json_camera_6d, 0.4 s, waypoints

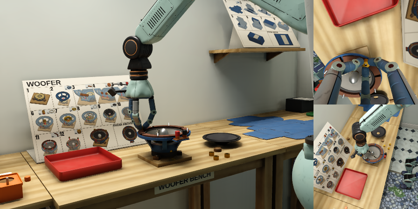R -53 67 1056, 3 99 14, 26 -14 95, 11, tips 0 -14 147, 12 7 147, -12 6 147. Base. Camera 321, -3 -99 -14
{"arm": {"position": [-0.053, 0.067, 1.056], "rotation": [-0.965, -0.009, 0.262, 0.261, -0.144, 0.955], "gripper": 0.011, "thumb": [0.000, -0.014, 0.147], "index": [0.012, 0.007, 0.147], "middle": [-0.012, 0.006, 0.147]}, "base": [0.000, 0.000, 0.000]}

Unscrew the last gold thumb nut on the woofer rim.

{"arm": {"position": [-0.053, 0.066, 1.056], "rotation": [-0.834, 0.099, -0.543, -0.551, -0.103, 0.828], "gripper": 0.000, "thumb": [0.000, -0.004, 0.142], "index": [0.002, 0.000, 0.141], "middle": [0.000, 0.001, 0.141]}, "base": [0.000, 0.000, 0.000]}
